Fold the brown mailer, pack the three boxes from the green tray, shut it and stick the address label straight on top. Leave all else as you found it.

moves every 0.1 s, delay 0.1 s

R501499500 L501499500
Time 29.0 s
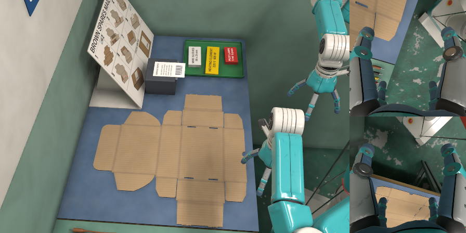C550 R606716449501600500452500412126t500427623i572500623m500572623r428500623e624669518 L564724392500600499547500588126t500573623i573500623m500427623r427500623e563687321

R501496500 L501496500
R501489499e498499499 L501489499e499498501
R501480499e498495498 L501480499e499492502
R501475499e499489498 L501475499e499487503
R501473500e500486498 L501472500e499485503
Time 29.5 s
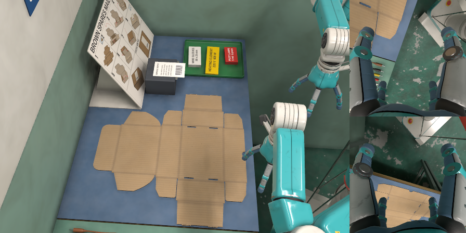C550 R606710449501600500452500412126t500427623i572500623m500572623r428500623e623668518 L564718392500600500547500588126t500573623i573500623m500427623r427500623e563685322

R500473500e501484498 L500473500e499484503
R500479500e501486499 L500479500e500486502
R501482500e500488499 L501481500e500487501
R501483500e500489499 L501483500e501487501
R501489500e499494499 L500490500e500492500
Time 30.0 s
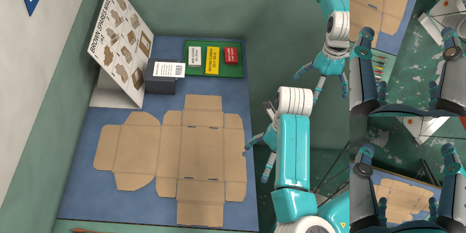C550 R606698449501600500452500412126t500427623i572500623m500572623r428500623e624660517 L564705392500600500547500588126t500573623i573500623m500427623r427500623e563677323

Re499501499 Le500500501
hold
hold
hold
R501498499
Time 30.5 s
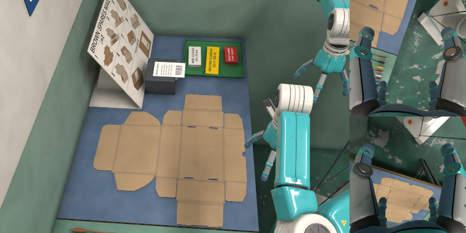C550 R606697449501600500452500412126t500427623i572500623m500572623r428500623e623659517 L564704392500600499547500588126t500573623i573500623m500427623r427500623e563675324

B500500504
B500500514
B500500531
L502498498 B500501546
L502499498 B500502556
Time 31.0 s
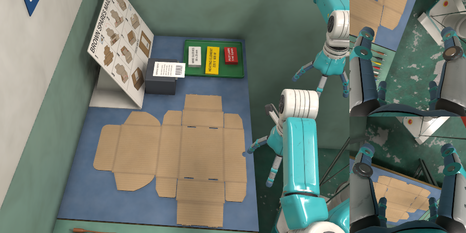C550 R605697445501600500458500409126t500427623i572500623m500572623r428500623e619659515 L567704386500600499541501591126t500573623i573500623m500427623r427500623e567675320

R499499500 B500504564
L500499499 B500505570
R501499499 B500508568
B500510563
B500512553
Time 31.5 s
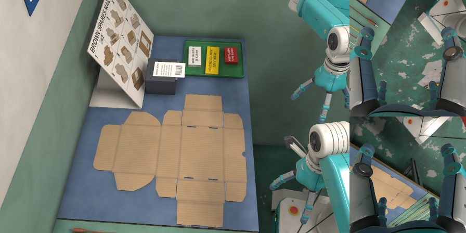C550 R601697429501600500483500401126t500427623i572500623m500572623r428500623e595659499 L580704361500600500516500599126t500573623i573500623m500427623r427500623e601675296

B499514541
B498516526
L501498501 B498517514
hold
hold
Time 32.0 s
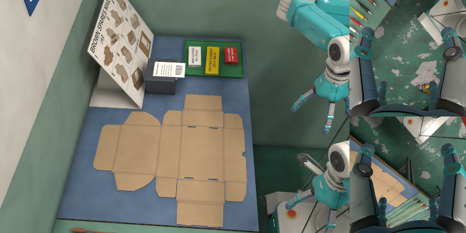C550 R600697424501600500492500400126t500427623i572500623m500572623r428500623e589659493 L585704355501600500507500600126t500573623i573500623m500427623r427500623e612675292

hold
L500499500
hold
hold
hold
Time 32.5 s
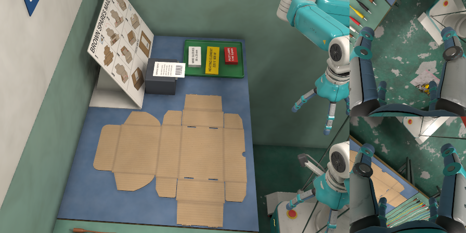C550 R601697423501600500492500400126t500427623i572500623m500572623r428500623e589659493 L586704354501600500507500600126t500573623i573500623m500427623r427500623e612675292

hold
hold
B500500500
L501499501
L502499504502502498500
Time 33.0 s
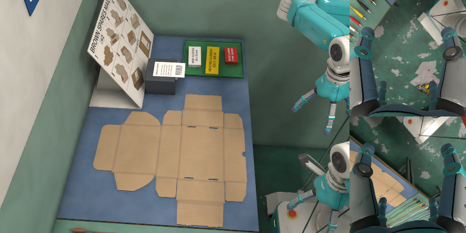C550 R601697423501600500492500400126t500427623i572500623m500572623r428500623e589659493 L586704354501600500507500600126t500573623i573500623m500427623r427500623e613675292

L502500510506504496500e498503501
L503500515509506493500e497501502
L504500521512508491500e495503503
L504498527516510489500e493506504
L504496532520511488500e491506507
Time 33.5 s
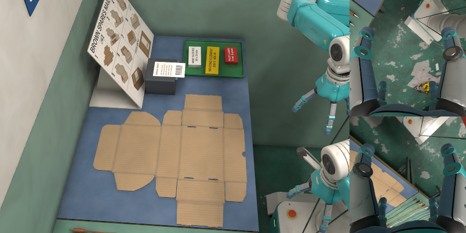C550 R601697423501600500492500400126t500427623i572500623m500572623r428500623e589659493 L588705363513598515517483597126t500573623i573500623m500427623r427500623e611676293

L504492536523511487500e489507509
L502487540527510486500e488509510
L498481543531508486500e489509509
L493475545534506487500e488509511
L486470546537503488500e487510513
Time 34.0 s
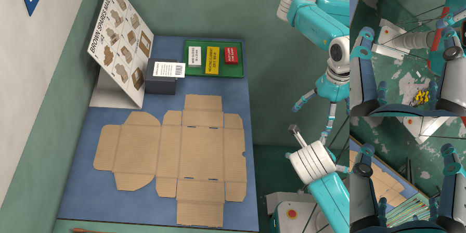C550 R601697423501600500492500400126t500427623i572500623m500572623r428500623e589659493 L588696388544568558522429567126t500573623i573500623m500427623r427500623e603681299

L477467545538498488500e486510515
L465465543538492489500e486510516
L452464539537485490500e486510517
L439466534533477489500e487510517
L431469526526471487500e489507515
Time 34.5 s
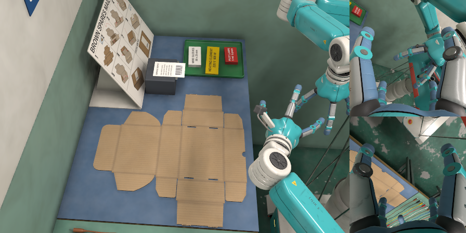C550 R601697423501600500492500400126t500427623i572500623m500572623r428500623e589659493 L569679410539512591501401513126t500573623i573500623m500427623r427500623e596685307

L427473516520468485500e491505513
L427476507516468483500e493504511
L430479500514469481500e493503511
L436483495512471479500e494502510
L442488492510472477500e495500508
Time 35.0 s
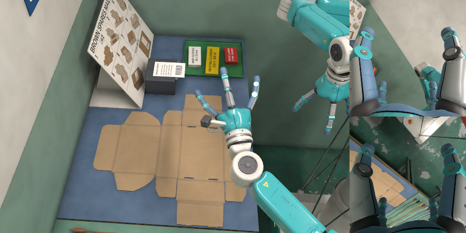C550 R601697423501600500492500400126t500427623i572500623m500572623r428500623e589659493 L524665415474476594473409469126t500573623i573500623m500427623r427500623e590687316

L448495489509474475500e495499508
L453504486507476474500
L458512485505478474500
L465518485503480474500e495499509
L473524487501482473500e496499508
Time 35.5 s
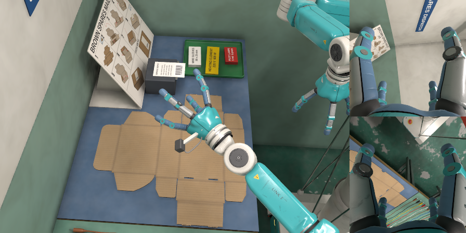C550 R601697423501600500492500400126t500427623i572500623m500572623r428500623e589659493 L497669407428490569454432443126t500573623i573500623m500427623r427500623e587686320

L481528488500484473500e496499508
L488529489499486475500e496497507
L494529491498488476500e496497507
L499529492497490477500e496497507
L503527494496492479500e497496506
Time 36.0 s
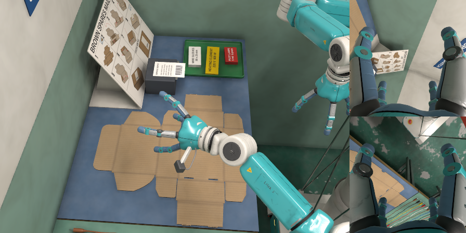C550 R601697423501600500492500400126t500427623i572500623m500572623r428500623e589659493 L491687401418529549443455431126t500573623i573500623m500427623r427500623e585685324

L507524496496494481500e497497506
L509521497497495483500e497499506
L509517497497496485500e498499505
L509513497497498487500e498497504
L508510498498499490500e499500503
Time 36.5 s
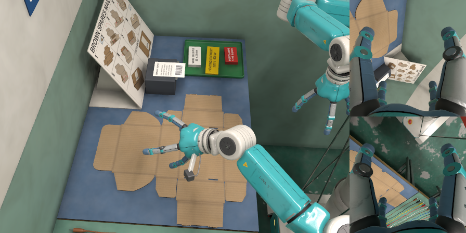C550 R601697423501600500492500400126t500427623i572500623m500572623r428500623e589659493 L495699399427556540437470428126t500573623i573500623m500427623r427500623e584683327

L506507499498499493500e499500503
L504503500499499496500
L503500500
hold
hold
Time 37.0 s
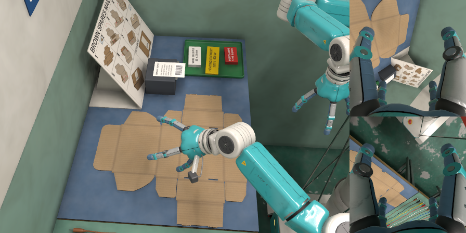C550 R601697423501600500492500400126t500427623i572500623m500572623r428500623e589659493 L497702399431562538436473428126t500573623i573500623m500427623r427500623e584684328

hold
hold
hold
L501497500
L501496500
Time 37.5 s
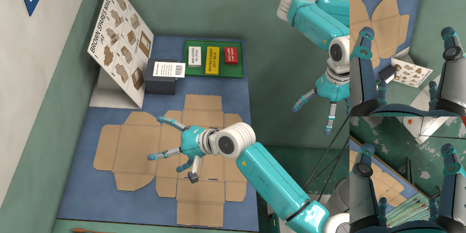C550 R601697423501600500492500400126t500427623i572500623m500572623r428500623e589659493 L497702399431562538436473428126t500573623i573500623m500427623r427500623e584683328

hold
hold
hold
Li502500499r498500499
Li509500496r491500496
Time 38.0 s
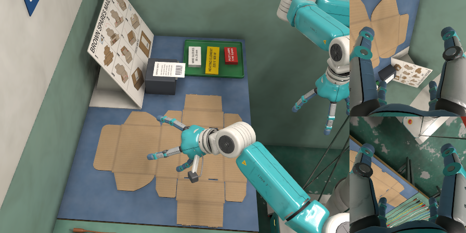C550 R601697423501600500492500400126t500427623i572500623m500572623r428500623e589659493 L496702399431562538436473428126t500573623i573500623m500427623r427500623e584683328

Li514500493r486500493
Li515500491r485500491
Li515500489r485500489
Li511500491r489500491
hold
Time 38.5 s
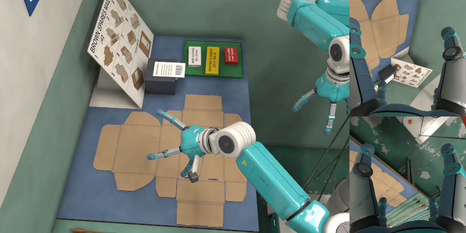C550 R601697423501600500492500400126t500427623i572500623m500572623r428500623e589659493 L496702399431561538436473428126t500573623i593500611m500427623r407500611e584683328

hold
R492502504499502501500t500502500i499500500m500499500r501500500e501495508 L501501500t500498500i502500499m500502500
R482506509498504503500t500510500i490500500m500490500r510500500e501494519 L500504501t500490500m500510500
R474509512496506504500t500512500i488500500m500488500r512500500e501499522 L499506501t500488500m500512500
R470511514496506504500t500510499i489500499m500489499r511500499 L499506500t500489500m500511500
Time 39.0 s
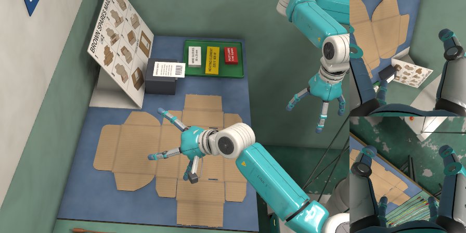C550 R595699426498600498488498401119t500434624i566500624m500566624r434500624e589657496 L496703399431561538436473428119t500566624i597500608m500434624r404500608e584684328

R468511515496507504500t500504500i501500500m500501500r499500500 L499508500t500492500m500511500
R467511515496507505500t500505502i489500502m500489502r511500502 L498507500t500494500m500511500
R467511515496507505500t500497500i496500500m500496500r504500500 L499508500t500495500m500511500
R468511514496507505500t500500499i498500499m500498499r502500499 L499507500t500495500m500511500
R468512514495507505500t500501499i501500499m500501499r499500499 L498507500t500494500m500511500
